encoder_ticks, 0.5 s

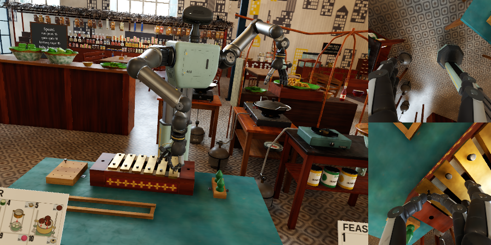R joints 84 39 -112 81 -68 1 -68, 545 -294 936, -7 -3 -100, -94 -35 8, 5, tips 0 -13 143, 23 78 145, 0 10 145, -23 77 145. L joints 21 134 -11 127 -74 40 -150, 313 464 1305, 0 0 -100, 0 -100 0, 126, tips 0 76 145, 23 -74 147, 0 -74 147, -23 -74 147. Torso joints 893. Base. Camera 1542 -759 1517, -85 43 -31, 42 90 9
3008,2494,778,2964,1270,2062,1271,5,0,-13,143,23,78,145,0,10,145,-23,77,145,2285,3569,1919,3494,1212,2506,346,126,0,76,145,23,-74,147,0,-74,147,-23,-74,147,893,0,0,2048

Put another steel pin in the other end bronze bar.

2998,2490,776,2953,1279,2061,1266,0,0,-6,140,23,78,145,0,-1,140,-23,77,146,2282,3570,1922,3493,1212,2507,347,126,0,76,145,23,-74,147,0,-74,147,-23,-74,147,892,0,0,2048
